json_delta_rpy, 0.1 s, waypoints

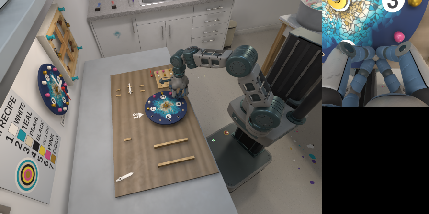R 378 -296 63, 0 0 -100, -89 -46 0, 10, tips 0 -14 156, 15 0 157, 0 15 157, -15 0 157. Base. Camera 786 300 839, -27 -57 -77, -87 50 -6

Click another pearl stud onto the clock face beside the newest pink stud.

{"arm": {"position": {"x": -2.2, "y": -6.3, "z": 20.9}, "rotation": {"roll": -0.2, "pitch": 0.7, "yaw": -0.1}, "grip": 0.10, "thumb": {"thumb_x": 0.0, "thumb_y": -4.0, "thumb_z": 0.0}, "index": {"index_x": 4.0, "index_y": 0.0, "index_z": 0.0}, "middle": {"middle_x": 0.0, "middle_y": 4.0, "middle_z": 0.0}, "ring": {"ring_x": -4.0, "ring_y": 0.0, "ring_z": 0.0}}, "base": {"forward": -0.2, "left": 0.0, "turn_left": 0.0}}
